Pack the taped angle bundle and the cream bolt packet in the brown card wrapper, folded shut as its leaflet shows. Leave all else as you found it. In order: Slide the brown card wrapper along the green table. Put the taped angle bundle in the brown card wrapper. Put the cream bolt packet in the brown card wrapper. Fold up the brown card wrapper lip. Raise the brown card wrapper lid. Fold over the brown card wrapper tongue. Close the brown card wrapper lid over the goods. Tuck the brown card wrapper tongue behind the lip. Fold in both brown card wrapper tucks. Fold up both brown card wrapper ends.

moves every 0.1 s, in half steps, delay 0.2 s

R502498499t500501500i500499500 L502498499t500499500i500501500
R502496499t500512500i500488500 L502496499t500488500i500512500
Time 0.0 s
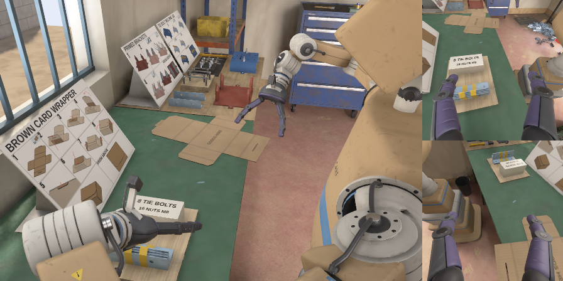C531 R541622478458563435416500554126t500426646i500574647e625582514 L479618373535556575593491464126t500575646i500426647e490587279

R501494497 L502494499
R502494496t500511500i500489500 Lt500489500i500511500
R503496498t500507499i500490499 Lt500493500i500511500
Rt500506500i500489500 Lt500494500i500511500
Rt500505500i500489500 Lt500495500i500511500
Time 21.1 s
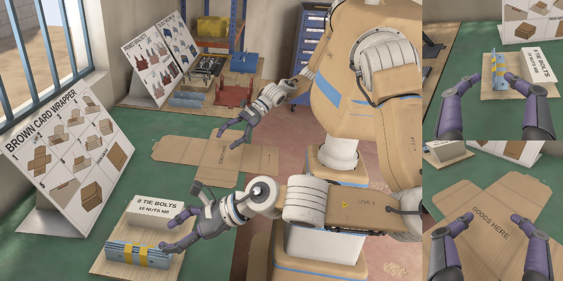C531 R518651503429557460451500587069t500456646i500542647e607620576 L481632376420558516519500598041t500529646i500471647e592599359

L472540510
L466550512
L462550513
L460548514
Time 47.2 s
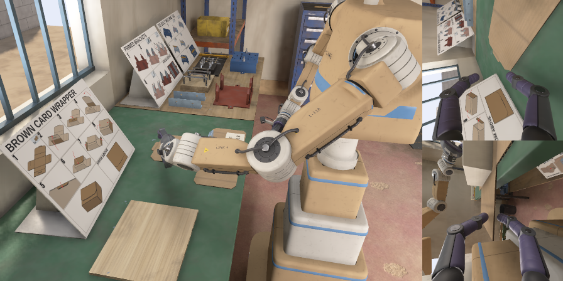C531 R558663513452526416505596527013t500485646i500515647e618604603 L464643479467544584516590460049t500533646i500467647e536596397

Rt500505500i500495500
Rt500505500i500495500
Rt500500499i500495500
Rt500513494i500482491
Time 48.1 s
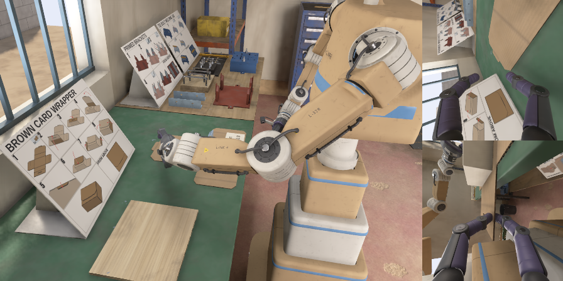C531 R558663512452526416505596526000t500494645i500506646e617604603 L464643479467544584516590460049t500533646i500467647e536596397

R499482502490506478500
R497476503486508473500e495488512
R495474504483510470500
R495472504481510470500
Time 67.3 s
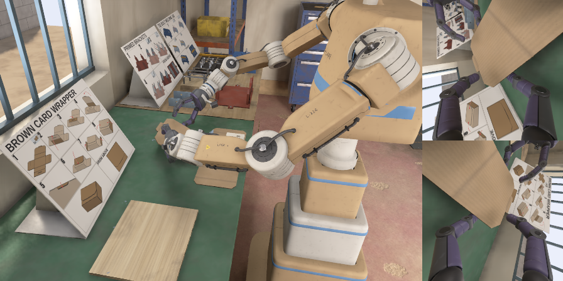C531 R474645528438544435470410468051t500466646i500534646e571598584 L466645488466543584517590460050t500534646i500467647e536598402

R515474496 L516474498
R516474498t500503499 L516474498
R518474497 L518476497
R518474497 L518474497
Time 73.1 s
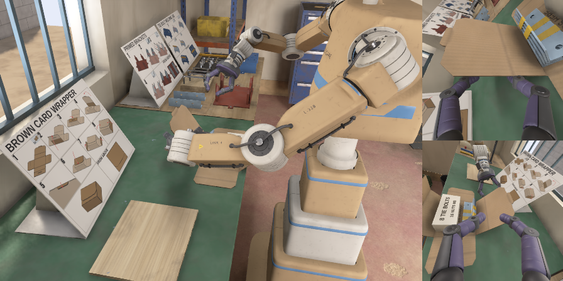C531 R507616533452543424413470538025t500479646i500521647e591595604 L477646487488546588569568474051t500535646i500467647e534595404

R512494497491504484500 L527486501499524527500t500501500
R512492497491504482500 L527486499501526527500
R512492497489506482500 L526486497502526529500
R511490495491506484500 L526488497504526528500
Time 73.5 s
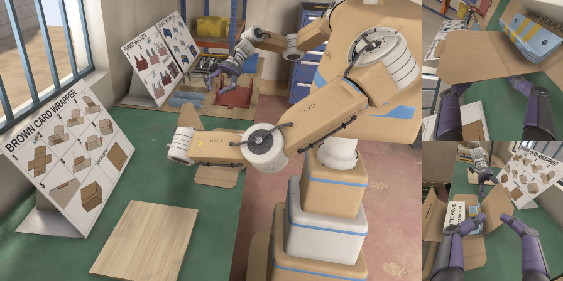C531 R509616533454543422412484544025t500479646i500521647e592595604 L482644487494545589547580463051t500534646i500467647e533594402

R507486490492504488500 L528488496503524526500
R504480484495502491500 L528488496503524526500e491484490
R503480482 L528490496505524524500
R501482483 L526492495504522522500
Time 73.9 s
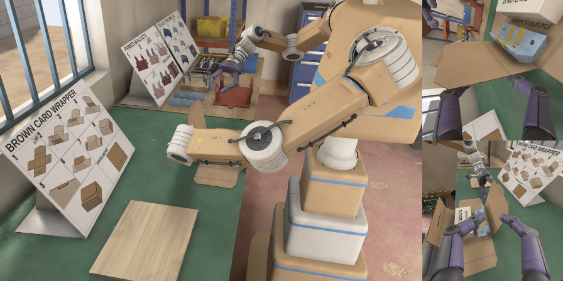C531 R510614532456542421412498548025t500479646i500521647e592595604 L487642487502542591521589459051t500534646i500467647e532592400

L517494495502512514500t500499500
R501494496
hold
hold
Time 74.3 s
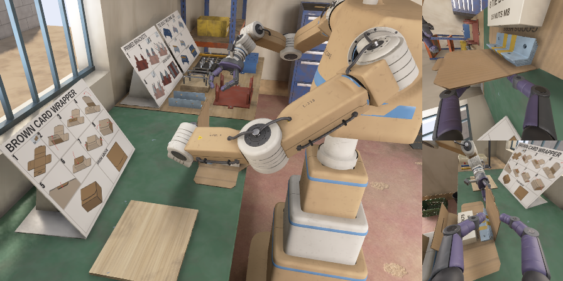C531 R510611529456543421412500548025t500479646i500521647e589595603 L491641486509540591501591460051t500535646i500467647e532590398

hold
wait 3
R494500485
R482504468500502500500 Lt500499500
R472506454
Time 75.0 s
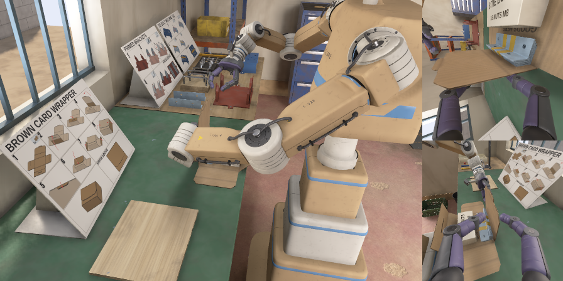C531 R510611529456543421412500548025t500479646i500521647e589595603 L492641486509540591501591460050t500534646i500467647e532590398

R468508447499502498500
R471510448
R477510450500502500500
R488510460
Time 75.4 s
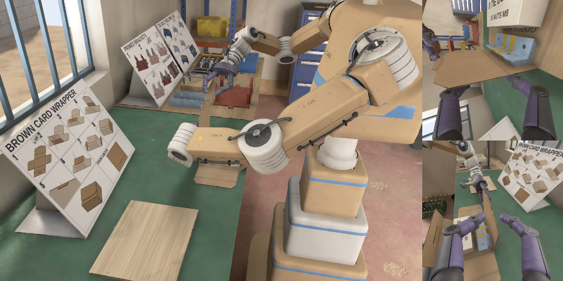C531 R504613520456543421413501549025t500479646i500521647e582597597 L492641486509540591501591460050t500534646i500467647e532590398

R494508466
R497508470
R499508473
R499504484 Lt500499499
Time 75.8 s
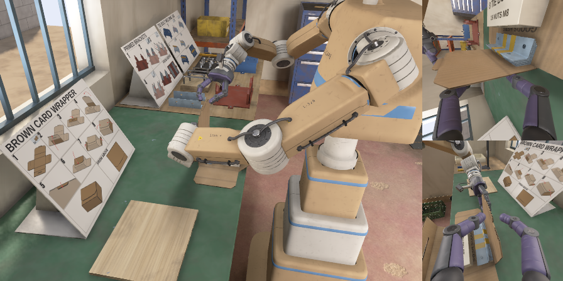C531 R500615512456543421413501549025t500479646i500521647e578599590 L491641486509540591501591460050t500534646i500467647e532590397

hold
hold
Rt500505500i500495500
hold
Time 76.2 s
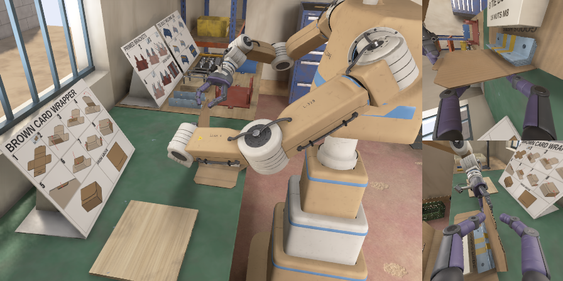C531 R499617507456543421413501550025t500479646i500521647e577600587 L491641486509540591501591460050t500534646i500467647e532590398

Ri500495500
Rt500505500i500495500
Rt500505500i500495500
Ri500495500 Lt500500501
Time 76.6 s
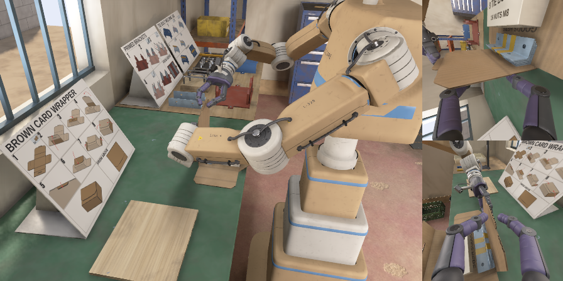C531 R499617507455543421413501550016t500484646i500516647e577600587 L491641486509540591501591460050t500533646i500467647e532590398

Rt500505500i500495500
Rt500505500i500495500
Ri500495500
Rt500505500i500495500
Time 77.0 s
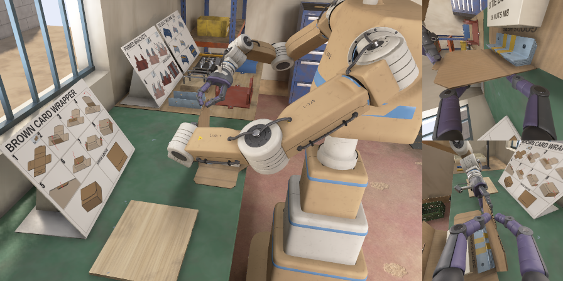C531 R499617507455543421413501550004t500490646i500511647e577600587 L491641486509540591501591460050t500534646i500467647e532590398

Rt500506497i500490495
Rt500519490i500472483
Rt500529480i500458467 Lt500499499
Rt500531477i500456463
Rt500531478i500455463
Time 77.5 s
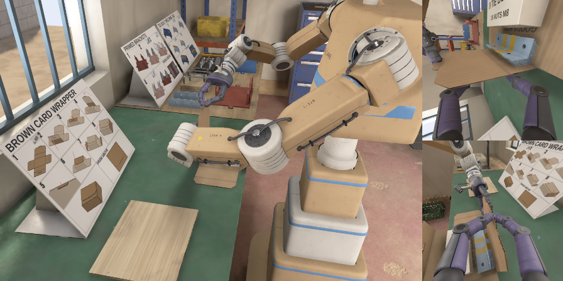C531 R499617507455543421413501550000t500493646i500508647e577600587 L491641486509540591501591459050t500534647i500467647e532590397

Rt500530479
Rt500529480
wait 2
R503496503505496511500
R505496503510492522500
R505496503514490527500
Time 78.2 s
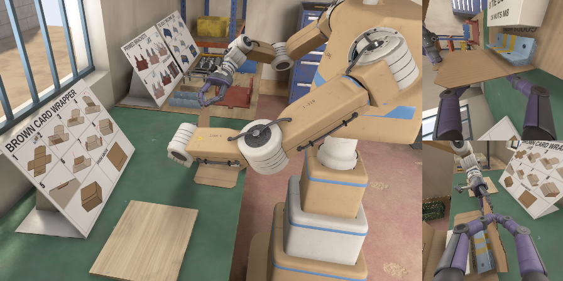C531 R499617507456543421413501549000t500495644i500508646e577600587 L491641486509540591501591460050t500533646i500467647e532590398

R505496503517488529500
R503496503517488530500
R503496503517488530500 Lt500500501
R505496503517488530500
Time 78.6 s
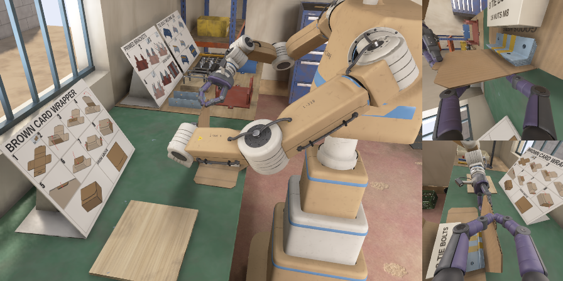C531 R499617507454543422411480541000t500495644i500507646e577600588 L491641486509540591501591460050t500533646i500467647e532590397

R504496501517490530500
R504496501519490530500e499492511
R505496503519490530500
R505496503519490530500 Lt500500499
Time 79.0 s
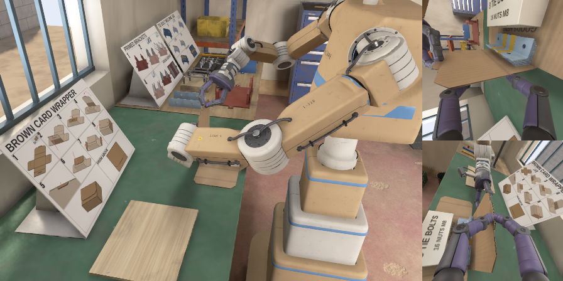C531 R500617507452542423414459531000t500495644i500507646e578600590 L491641486509540591501591460050t500533647i500467647e532590397

R504496501519488530500
R504496501521488529500
R504496501520490527500
R504496501518490528500
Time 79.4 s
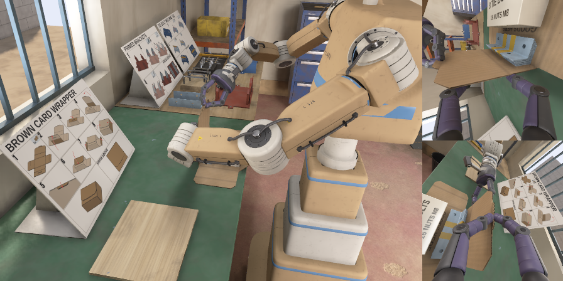C531 R500617507448542425425435515000t500495645i500507646e579599592 L491641486509540591501591460050t500534646i500467647e532590397

R504496501521490529500
R504496501521490529500
R504496501520490527500
R504498501522490527500
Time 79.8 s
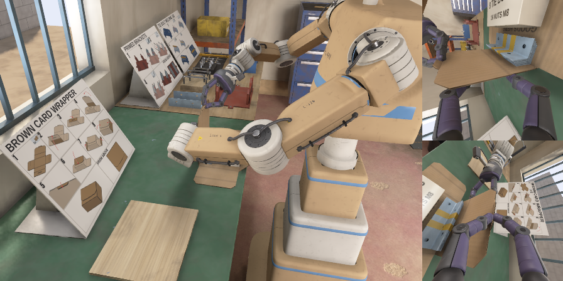C531 R500618507446542427438422501000t500494645i500507646e580599593 L491641486509540591501591460050t500534646i500467647e532590397

R506498500523490529500
R506498500522490527500
R504498501522490527500
R504498501524490526500
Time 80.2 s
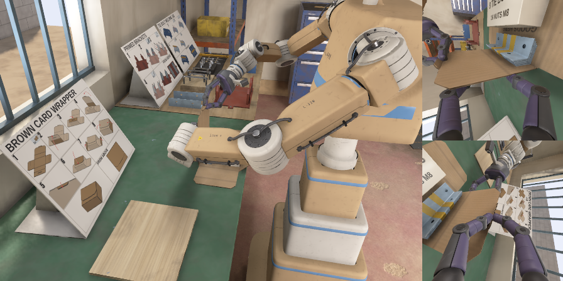C531 R501618506442542430459411481000t500493646i500506646e581599594 L491641486509540591501591460050t500534646i500467647e532590397

R504498501526490526500
R502498501526492526500t500533477i500457464
R502500501527492528500 Lt500500501
R502500501529492527500
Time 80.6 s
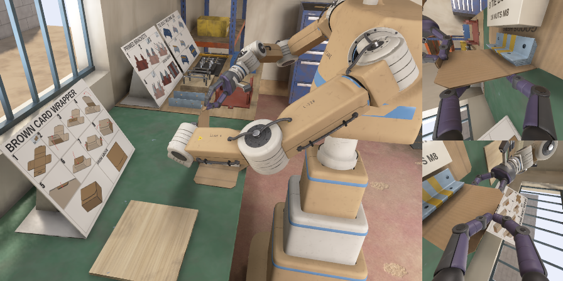C531 R501618506439542433478409464000t500492646i500506646e581599594 L491641486509540591501591460050t500534646i500467647e532590398

R502500501531490527500
R501502502530490525500 Lt500499500
R501502504530492525500
R503502503530492525500
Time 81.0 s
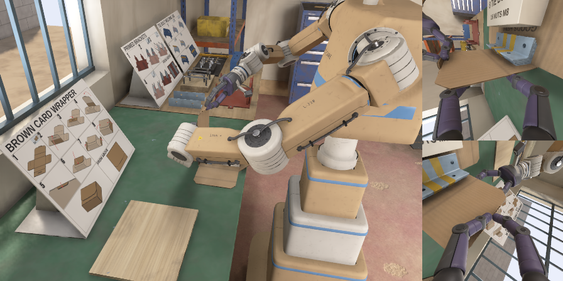C531 R501618506435541436498415447000t500491647i500507646e582599594 L491641486509540591501591460050t500534647i500467647e532590398

R501502504526494519500t500528483i500465476
R501500504518498512500t500510495i500487494 Lt500499499
Rt500499500i500501501
R503500503t500497500i500504501
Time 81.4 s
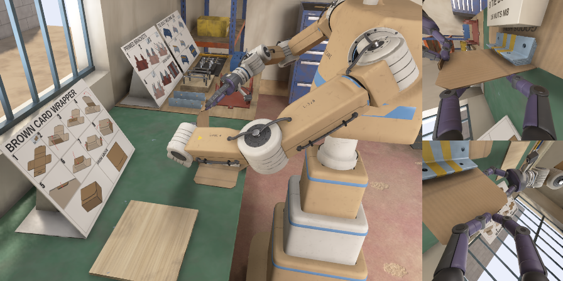C531 R502618506433541438514425435000t500490647i500506646e582599594 L491641486509540591501591459050t500534647i500467647e531590398

R503498503t500495499i500505500
R504498501t500493500i500506500
R506498498502500499500t500493500i500505500
R513496496506492500500t500494500i500503500
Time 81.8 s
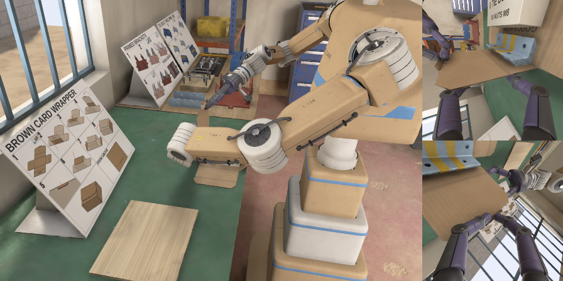C531 R502618506431542440517429431004t500489646i500510647e582599594 L491641486509540591501591460050t500533646i500467647e531590398

R520494496511484501500i500501500
R520490496514478506500t500499500
R515484496516476512500t500502500
R508482498517474516500t500503500
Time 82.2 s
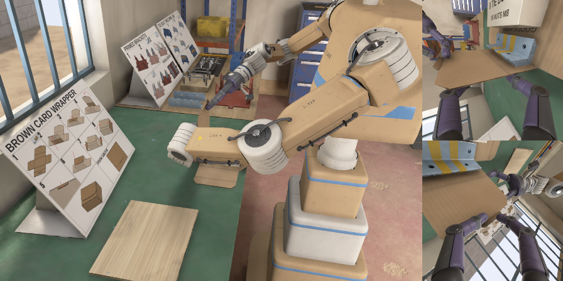C531 R504618506435544438521433429015t500482646i500514646e581597596 L491641486509540591501591460050t500533646i500467647e532590398

R504480499518472520500 Lt500501500
R502482501516474520500 Lt500501500
R501482502516474520500 Lt500500501
R500480500514474521500e481468507 Lt500499500
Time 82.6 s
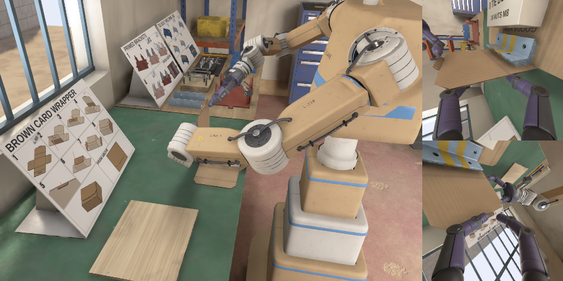C531 R506615505442545432543446427013t500485646i500514646e578592598 L491641486509540591501591460050t500533646i500467647e532590397

R500482500514474519500e483472507
R501488502509484510500
hold
hold
